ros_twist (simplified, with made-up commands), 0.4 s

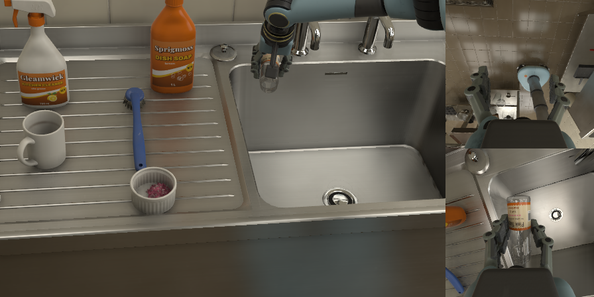R 236 -846 983, -5 -35 -93, -97 23 -3, 40. L 614 241 1092, 0 0 -100, 0 -100 0, 104. Camera 603 470 1959, -15 -73 -67, -99 14 7

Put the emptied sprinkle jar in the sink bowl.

right_twist: {linear: {x: -0.034, y: -0.019, z: -0.014}, angular: {x: 0.05, y: 0.02, z: -0.05}}
right_gripper: {position: 0.034}
left_twist: {linear: {x: 0.000, y: 0.000, z: 0.000}, angular: {x: 0.00, y: 0.00, z: 0.00}}
left_gripper: {position: 0.104}
